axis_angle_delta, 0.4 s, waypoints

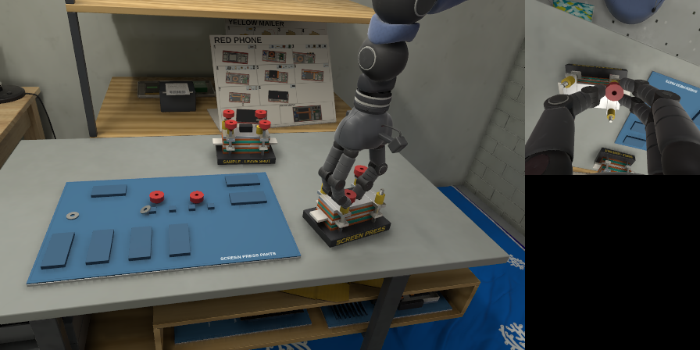R 542 -234 118, 1 0 -100, 15 99 0, 19, tips 0 -21 176, 15 21 177, -15 21 177. Base. Camera 170 296 522, 66 -54 -52, -60 -80 7

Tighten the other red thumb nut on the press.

position: 0.0 0.0 -0.4; rotation: 0.02 -0.02 -1.00 16.9; gripper: 0.5; thumb: 0.0 2.7 -1.3; index: 0.0 -2.1 -0.8; middle: 0.0 -2.3 -1.0
base: 0.0 0.0 0.0
